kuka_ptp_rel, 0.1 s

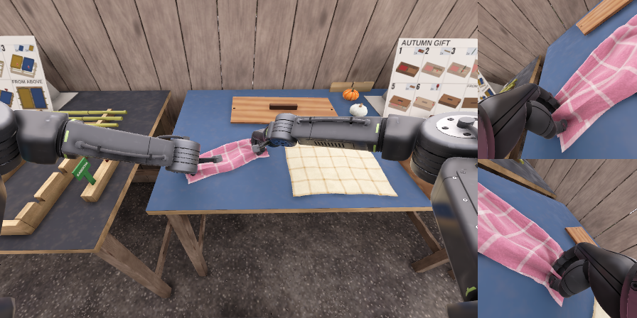R joints 93 29 -111 87 58 -40 57, 625 -65 11, 7 3 -100, 92 37 8, 9, tips 14 32 101, 18 53 104, 3 55 104, -11 52 102, -23 53 92. L joints 103 34 -123 113 48 -74 113, 537 149 13, 7 3 -100, -93 -37 -7, 16, tips 13 -29 103, 17 -56 106, 3 -57 105, -10 -56 102, -23 -57 91. Torso joints 611. Base. Head 0 46. Camera 133 0 482, 70 0 -72, 0 -100 0

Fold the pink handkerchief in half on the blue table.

R: PTP_REL {A1 -0.30, A2 0.49, A3 0.21, A4 0.59, A5 -1.44, A6 0.40, A7 1.05}
R: GRIP(0.0)
L: PTP_REL {A1 0.16, A2 -0.32, A3 -0.05, A4 0.08, A5 0.02, A6 -0.63, A7 -0.01}
L: GRIP(0.9)
L: SET_thumb({thumb_x 1.0, thumb_y -7.4, thumb_z -2.9})
L: SET_index({index_x 0.0, index_y 4.8, index_z -0.8})
L: SET_middle({middle_x 0.0, middle_y 3.4, middle_z -0.8})
L: SET_ring({ring_x 0.5, ring_y 1.3, ring_z 0.0})
L: SET_little({little_x -0.1, little_y 1.4, little_z -0.5})
